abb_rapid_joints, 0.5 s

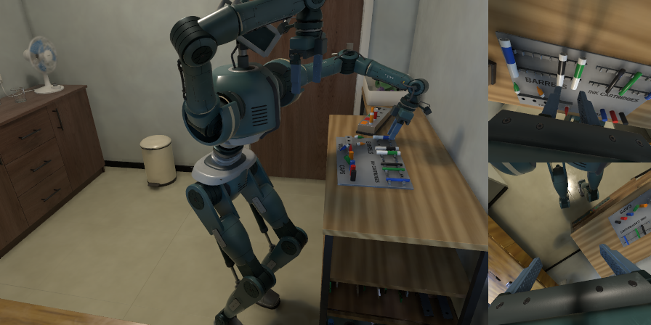R joints 155 32 -111 97 -35 101 -120, 327 -131 1239, 0 0 -100, 0 100 0, 110. L joints 107 63 -122 75 -68 93 29, 430 448 901, -31 -12 -94, 37 -93 0, 32. Torso joints 353. Base. Camera 738 -977 1486, -53 71 -45, 82 58 -5
T_ROB_R: MoveAbsJ [155.0,31.9,-111.3,97.0,-35.4,101.3,-119.9], vmax, fine, tool0;
T_ROB_R: g_MoveTo 110.0;
T_ROB_L: MoveAbsJ [107.2,63.1,-121.8,75.2,-68.5,93.1,29.2], vmax, fine, tool0;
T_ROB_L: g_MoveTo 32.2;
Set_torso [352.8];
Set_base [0.0,0.0,0.0];

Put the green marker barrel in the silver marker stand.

T_ROB_R: MoveAbsJ [155.0,31.8,-111.3,96.9,-35.4,101.4,-120.0], vmax, fine, tool0;
T_ROB_L: MoveAbsJ [100.3,57.7,-122.5,68.7,-64.0,90.3,28.0], vmax, fine, tool0;
